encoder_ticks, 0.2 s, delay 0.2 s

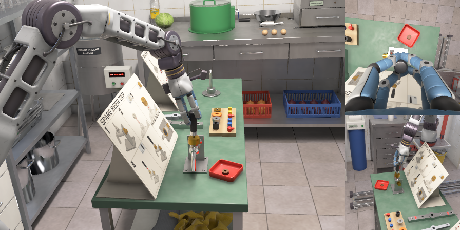R joints 37 38 78 -16 53 145, 779 -463 197, 2 -29 -96, -99 -10 1, 0, tips 19 -8 146, 18 1 146, -18 14 148, -18 7 141. Torso joints 463. Camera -429 -574 754, 90 13 -41, 11 -99 -7
2469,2484,2940,1867,2652,3703,0,19,-8,146,18,1,146,-18,14,148,-18,7,141,463

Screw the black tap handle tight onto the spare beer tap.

2462,2490,2925,1852,2671,3778,0,18,16,131,18,-26,122,-18,-27,121,-18,26,125,463
